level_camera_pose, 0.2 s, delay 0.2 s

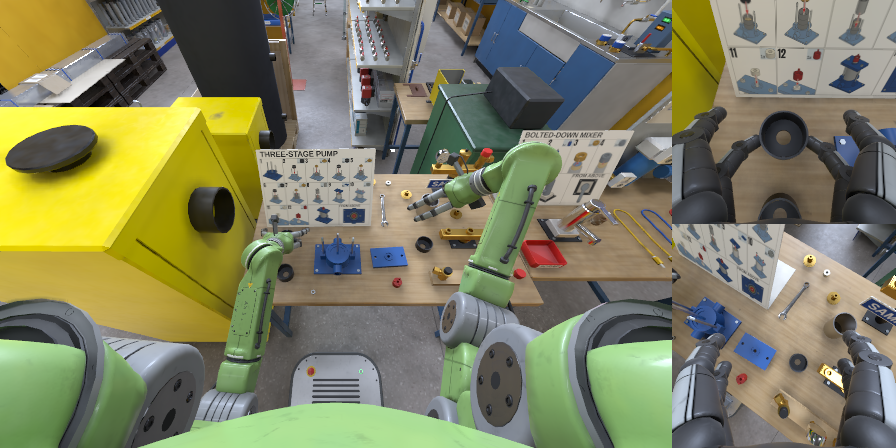R 280 492 425, -29 87 41, 81 0 58, 126, tips 18 -74 147, 18 74 147, -18 74 147, -18 -74 147. L -176 666 417, 0 70 71, 100 0 0, 126, tips 18 74 146, 18 -72 146, -18 -34 147, -18 34 147. Base. Head 0 55. Camera 757, 0 82 57, 100 0 0
R570623356471587541581500558126t500500500i500500500m500500500r500500500 L456666354500570571600500500126t500500500i500500500m500500500r500500500 B500500500 E500500

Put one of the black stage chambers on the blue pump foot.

L463644352501571571600500499126m500509499r500491499
